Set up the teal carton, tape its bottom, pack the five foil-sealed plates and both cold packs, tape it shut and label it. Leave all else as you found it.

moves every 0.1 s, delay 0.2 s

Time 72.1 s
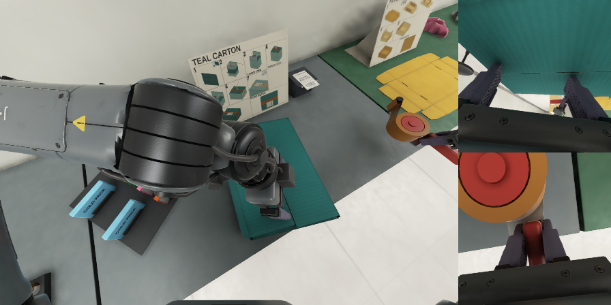C565 R691630324493591540588486546026e629562253 L528589269555583493511500599094e414531277 E500564

L485503514500496501500 B490495484
L487503512500497501500 B491496487
L489503510500497501500 B492497489
L491503508e492499496 B494497492
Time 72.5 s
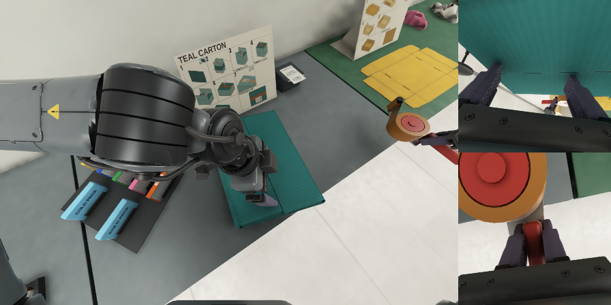C565 R691630324493591540588486546026e630562251 L523589274555584496507500600094e409532276 E500564

L493503505 B496498494
L496503503500499501500
B499500498
L497503502 B499499498
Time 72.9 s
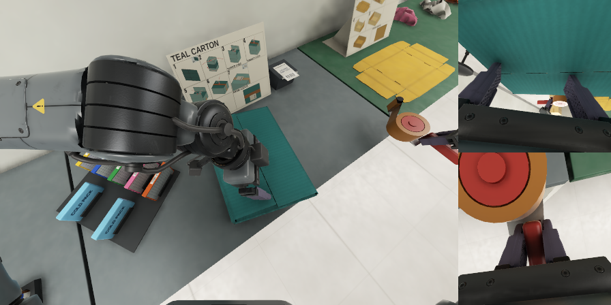C565 R691630324493591540588486546026e630562251 L520589277554584497505500600094e407532275 E500564

L494503504500499500500 B497498495
L491503506 B495496492
L488503508500498501500 B494495489
L486503509500497501500 B493494487
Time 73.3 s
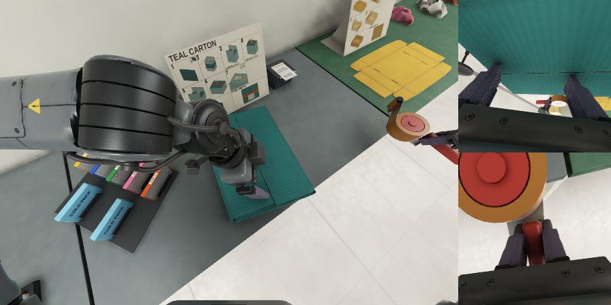C565 R691630324493591540588486546026e630562251 L518589278555584498504500600094e405533274 E500564

L483503510500497500500 B492493485
L481503511500496500500 B490493484
L479503512500496501500 B489492482
L477503512500496501500 B489491480
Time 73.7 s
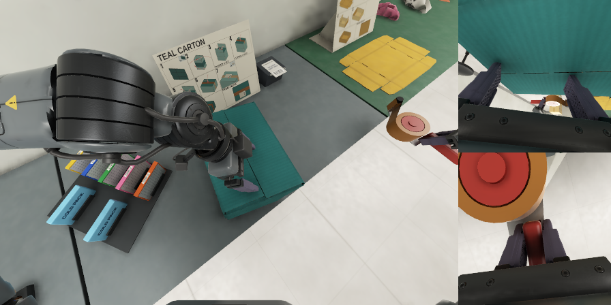C565 R691630324493591540588486546026e629562253 L510589283555583501499500600094e397534271 E500564

L476503513500496501500 B488491479
L475503513500495501500e481503488 B488491479
L474503512500495501500e481502487 B488491478
L474503511500495500500e481505487 B488490478
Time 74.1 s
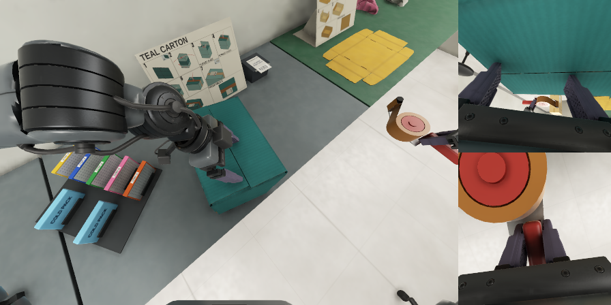C565 R691630324493591540588486546026e629562253 L500589289554584504492500600094e389536267 E500564

L475503511500496500500e482507488 B488490479
L476503510499496501500e484505488 B488491480
L477503509499496501500 B489492481
L478503508500496500500 B490492482
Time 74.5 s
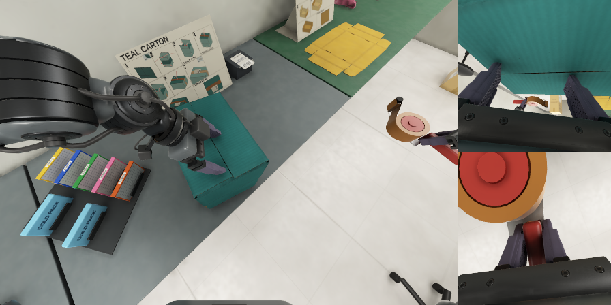C565 R691630324493591540588486546026e630562251 L491589293554584507487500599094e383538262 E500564

L480503507500496500500 B491493484
L483503506500497501500 B492494486
L486503504500497501500 B493495488
L489503503 B495496491
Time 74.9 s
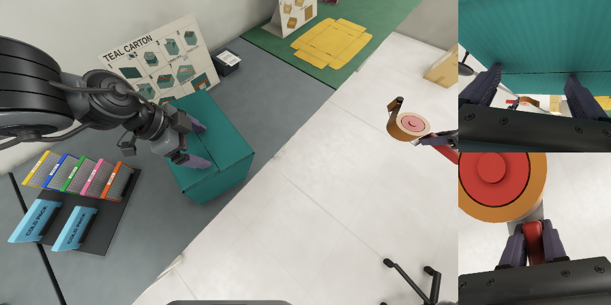C565 R691630324493591540588486546026e630562251 L482589297554584510482500598094e377540257 E500564

L492503502499499500500 B496497494
L495503501 B498498496
hold
hold
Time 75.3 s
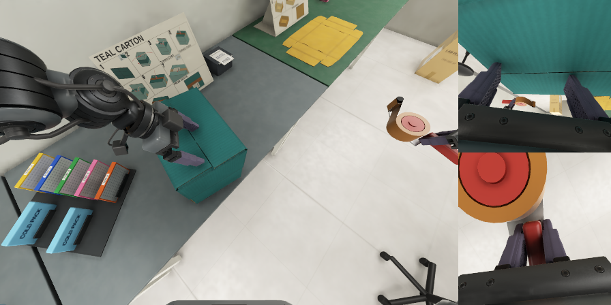C565 R691630324493591540588486546026e630562251 L479589298554584511480500598094e375541255 E500564

L500500500500500500500
hold
R501497500
R501495500e500496500 Le500499501
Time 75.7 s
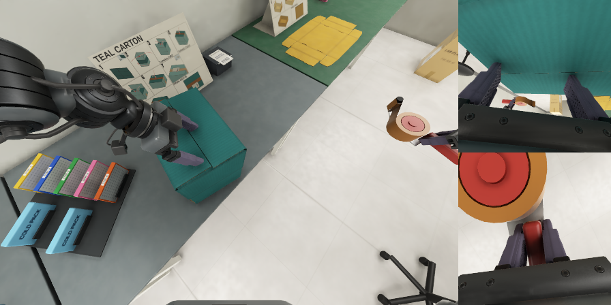C565 R691630324493591540588486546026e630562251 L479589298554584511480500598094e375541255 E500564

R500494500e500495499
R500494500e502495499 L500503500
R500493500e501493499 Le499497500
R501490500e501491498
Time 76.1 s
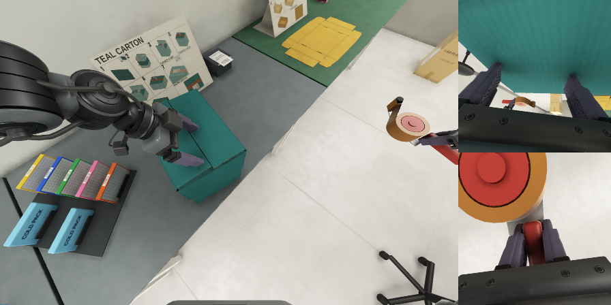C565 R691630324493591540588486546026e630563252 L479591298554583511480500598094e375542256 E500564

R501489500e500490499 Le499495501
R501489500e500491500
R500487500e500488499 Le499494501
R500486500e501487499 Le499493501
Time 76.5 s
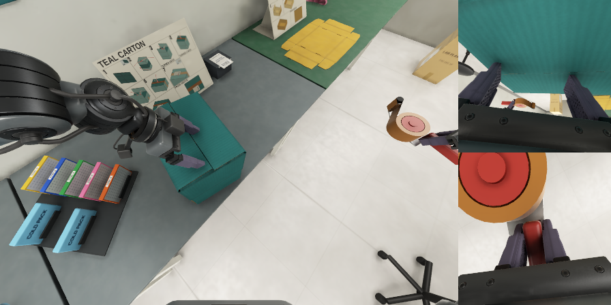C565 R691630324493591540588486546026e630562252 L479595298554583511480500598094e375544256 E500564

R500485500e501485499 Le499493501
R500485500e501485499 Le499493502
R501483500e501484499 Le499492502
R501482500e500483499 Le499491501
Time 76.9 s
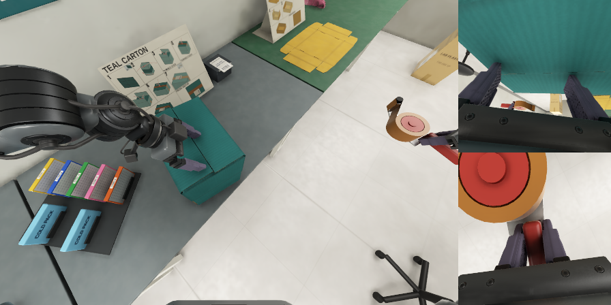C565 R691631324493591540588486546026e630562252 L479601298554583511480500598094e374547257 E500564

R501481500e500482499 L499504500e500492501
R500480500e500481499 Le500491502
R500480500e500480499 Le500490502
R500479500e501480499 Le500490502
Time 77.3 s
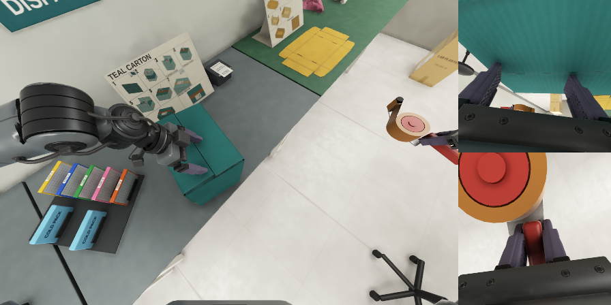C565 R691630324493591540588486546026e630563252 L479610298554583511480500598094e374551258 E500564

R500479500e501480499 Le500490502
R501478500e500479499 Le500489503
R501477500e500478499 Le500489503
R500477500e500477499 Le501489503
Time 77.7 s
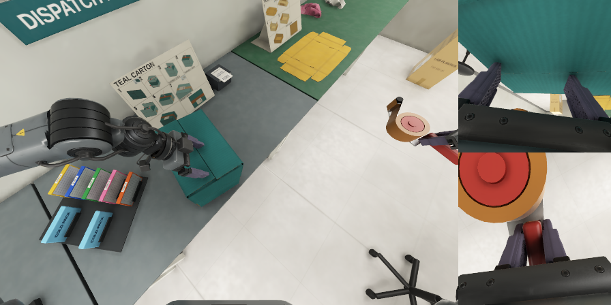C565 R691631324493591540588486546026e630562252 L479618298554583511480500598094e374554259 E500564

R500476500e501477499 Le501488503
R500476500e501477499 Le501488503
R500476500e500477499 Le501489503
R500475500e500476499 Le501489503
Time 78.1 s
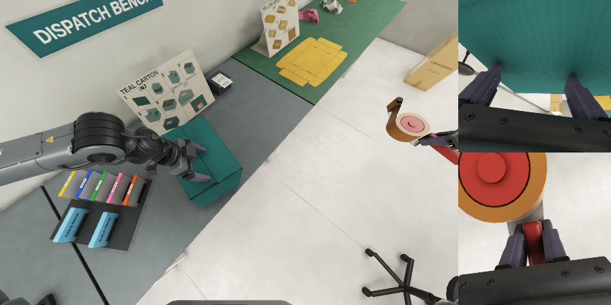C565 R691631324493591540588486546026e630562251 L479628298554583511480500598094e374558260 E500564

R501475500e500476499 Le502489503
R501476500e500477499 Le502489503
R500476501e500477499 L499503500e502489503
R500476500e500477499 Le502489503
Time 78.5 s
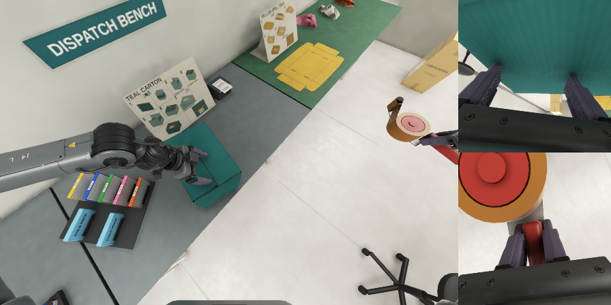C565 R691630324493591540588486546026e630562251 L479638298554583511480500598094e375563261 E500564

R500475500e500477499 Le502490503
R501476500e500477499 Le502490503
R500476500e500477499 Le503489503
R500477500e501477499 Le503489503
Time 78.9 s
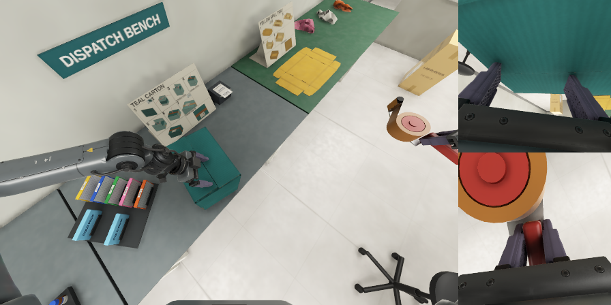C565 R691630324493591540588486546026e630562252 L479648298554583511480500598094e376568262 E500564

R501477500e501477499 Le503490503
R501478500e500478499 L499503500e503490502
R500479500e500479499 Le503491502
R500479500e500480499 Le503491502
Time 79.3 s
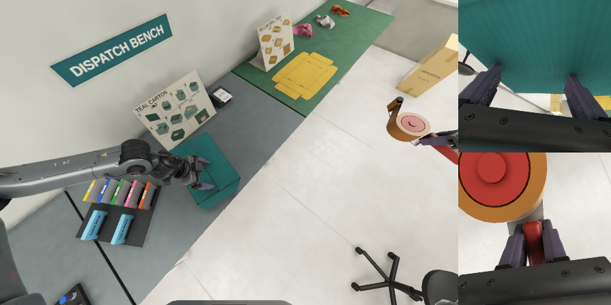C565 R691631324493591540588486546026e630563251 L479659298554583511480500598094e377574263 E500564

R500480500e500481499 Le503492503
R500480500e500482499 Le503492502
R500481500e501482499 Le502493502
R500482500e501483499 Le503493502
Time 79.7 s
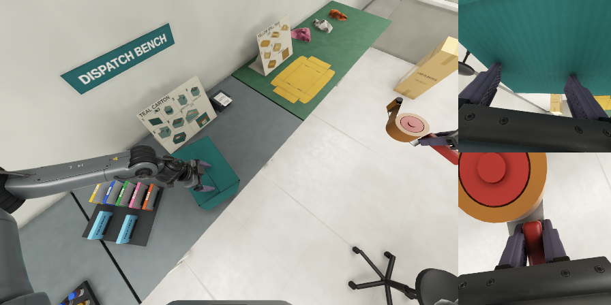C565 R691631324493591540588486546026e630563252 L479667298554583511480500598094e378577264 E500564

R501483500e500485499 Le503493502
R501485500e500486499 Le502494502
R500485500e500486499 Le502495501
R500486500e500488499
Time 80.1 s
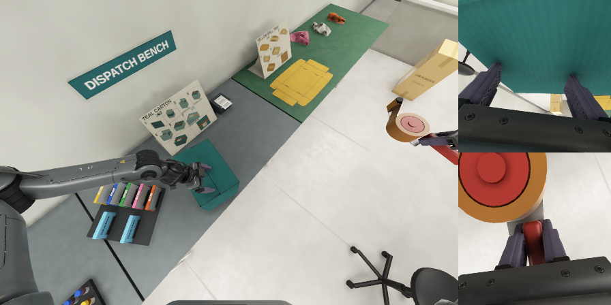C565 R691631324493591540588486546026e630563252 L479674298554583511480500598094e380582265 E500564

R500488500e501489499 Le502495501
R500489500e501491499 L499502500
R500489500e500491499 Le502496501
R500491500e501492498
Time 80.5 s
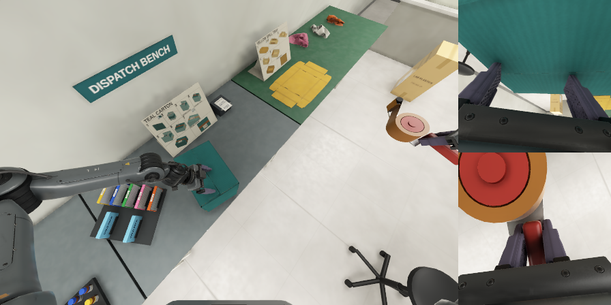C565 R691630324493591540588486546026e630563251 L479678298554583511480500598094e381583265 E500564

R501492501e501493498
R501494500
R500494500
Re500497500 Le501499500
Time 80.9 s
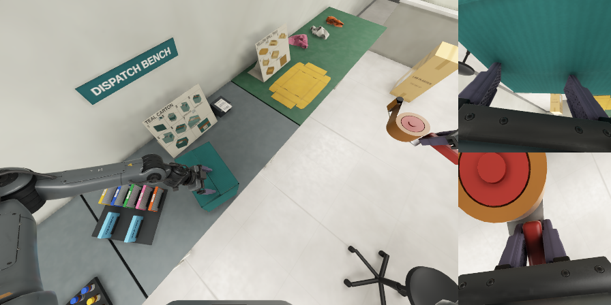C565 R691630324493591540588486546026e630562251 L479680298554583511480500598094e381584265 E500564

hold
hold
hold
hold
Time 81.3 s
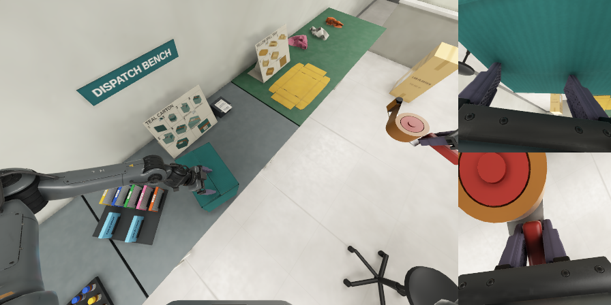C565 R691631324493591540588486546026e630563252 L479681298554583511480500598094e382585265 E500564

hold
R500495500 L498503499
R500490500e501491499 Le502497501
R500485500e501486499 Le504494502
R501483501e501484499 Le505493502
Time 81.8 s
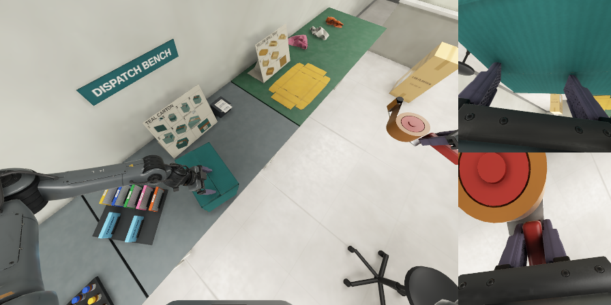C565 R691630324493591540588486546026e630562252 L479682298554583511480500598094e382586265 E500564

R501485500e500485499 L499503500e504495501
R500486500e500487499 Le504495501
R500490499e500492499
Re502496498
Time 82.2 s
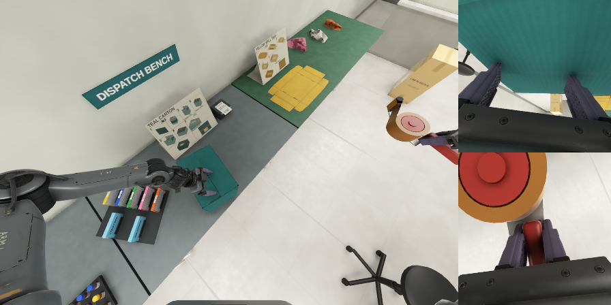C565 R691631324493591540588486546026e630562252 L479689298554583511480500598094e384589266 E500564

hold
hold
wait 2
L500502499
B500501499
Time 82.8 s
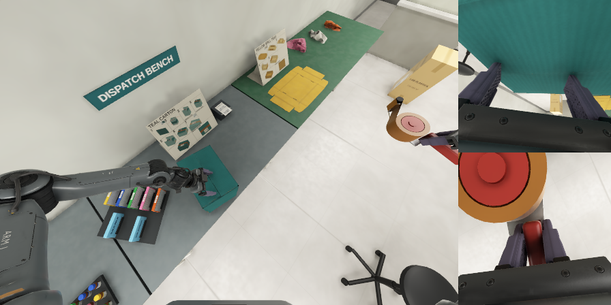C565 R691630324493591540588486546026e630562251 L479690298554584511480500598094e384589266 E500564

L501502499 B501502499
L501502498 B501503499
L502502498 B501503499
L502503498 B502503499
L502503497 B502504498
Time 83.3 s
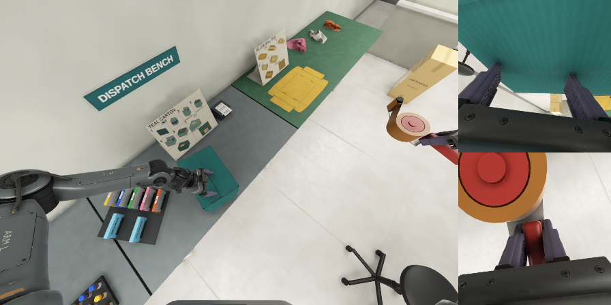C565 R691630324493591540588486546026e630562251 L480690297554584511480500598094e384589266 E500564

L503502497500499500500 B502505498
L503502497 B502506498
L503502497 B503506498
L504502496 B503506498
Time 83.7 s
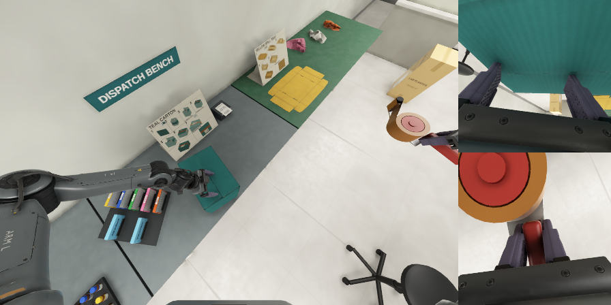C565 R691630324493591540588486546026e630562251 L482690296554583512479500598094e385590266 E500564

L504502496 B503507498
L505503496500500501500 B503508497
L505503496 B504508497
L505503496 B504508497
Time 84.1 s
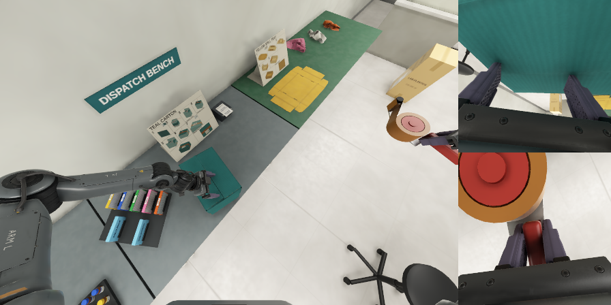C565 R691630324493591540588486546026e630562251 L484690295554583512478500598094e385591267 E500564

L505502496500499500500 B504509496
L506502495 B504510496
L506502495 B504510496
L507502495 B505510496
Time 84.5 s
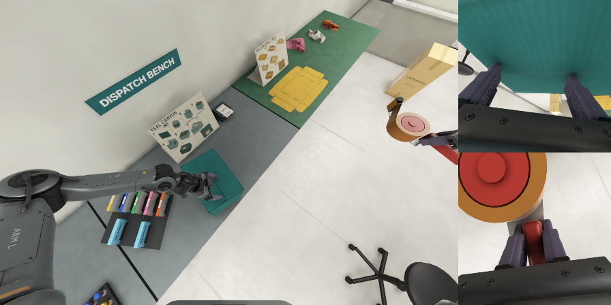C565 R691630324493591540588486546026e630562251 L486690293554583513477500597094e387592267 E500564

L507503495500499501500 B505511496
L508503495 B505512496
L507503495 B505512496
L507503494 B506512496
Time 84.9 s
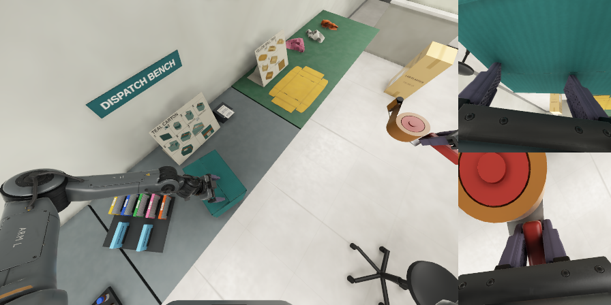C565 R691630324493591540588486546026e630562251 L490690290553583514476500597094e389594268 E500564

L507503494500499501500 B506512495
L508503495e507501505 B506513495
L508502495500499500500 B506513495
L508502495 B506513495
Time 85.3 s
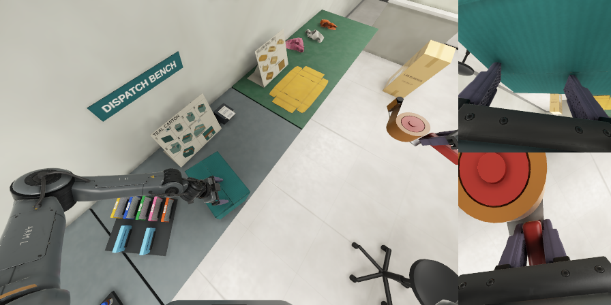C565 R691630324493591540588486546026e630562251 L494690288553583514475500597094e391595269 E500564

L509503494500499501500 B506514495
L509503494 B506515495
L509503494500499501500 B506514495
L509503494 B506514494
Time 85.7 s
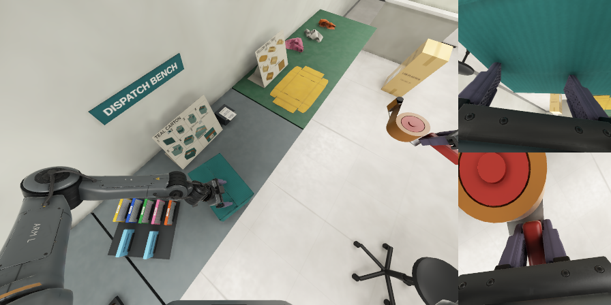C565 R691630324493591540588486546026e630562251 L499690285553583515473500596094e394597271 E500564

L509502494 B507515494
L510502494500499500500 B507515495
L510503494 B507515495
L510503494500499501500 B507515494
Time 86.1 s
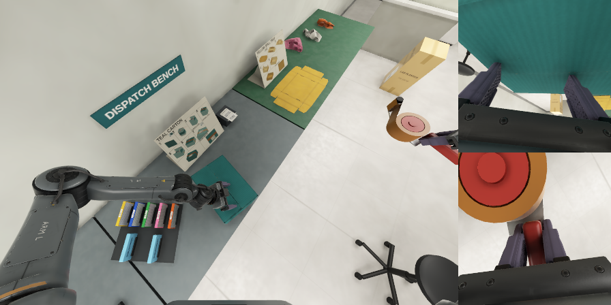C565 R691630324493591540588486546026e631562251 L504690282553583516471500596094e398599271 E500564

L510503494500499501500e511503505 B507516494
L510502494500499501500 B507516494
L510502494500499501500 B507516494
L510503494 B507515494
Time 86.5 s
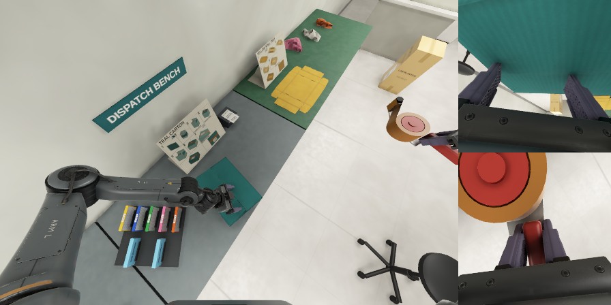C565 R691630324493591540588486546026e631562251 L509689279553583517470500595094e402601273 E500564

L510503495500499501500 B507515494
L511503495 B507516494
L511503495500499500500 B507516494
L510503494 B507516495
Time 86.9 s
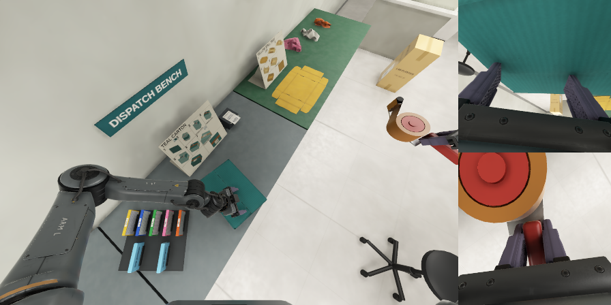C565 R691630324493591540588486546026e631562251 L515690276552583517468500595094e407603274 E500564

L510503495500499501500 B507516495
L510503495 B507516494
L509503495501499501500e513503503 B507515494
L509503495501499501500 B506515494
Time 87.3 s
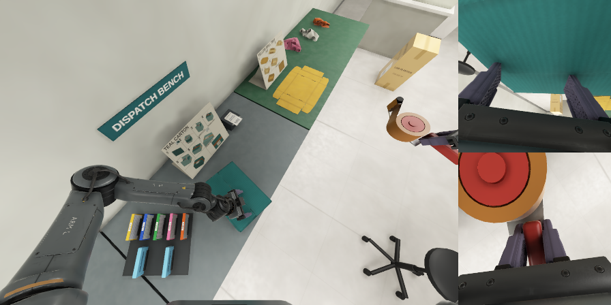C565 R691630324493591540588486546026e630562251 L519690273552583518467501594094e411606275 E500564

L509503496500499501500 B506515494
L509503495 B507515495
L509503495500499501500 B507515495
L509503496 B507514495
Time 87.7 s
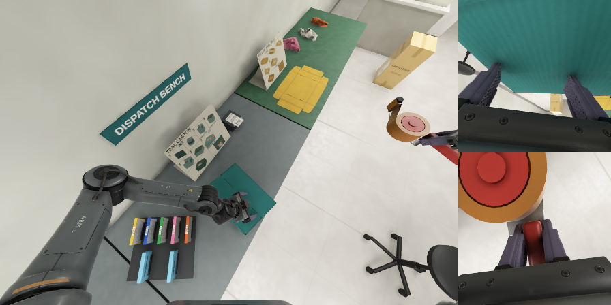C565 R691630324493591540588486546026e630562251 L524689270552583519465501594094e416608276 E500564

L509503496 B506514494
R500498501 L509503496500499501500 B506514494
L509503496 B506514495
L509503496 B506514495
